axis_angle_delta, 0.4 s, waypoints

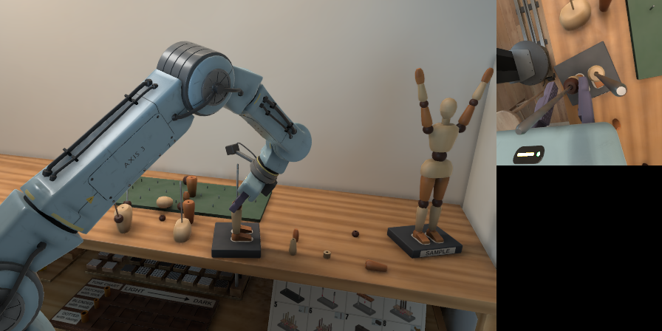R 576 -203 123, 0 57 -82, 100 -2 -1, 34. Camera -297 -430 541, 91 22 -34, 24 -97 2

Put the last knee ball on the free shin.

position: 0.1 -0.6 1.0; rotation: -0.31 -0.28 0.91 0.9; gripper: 3.5
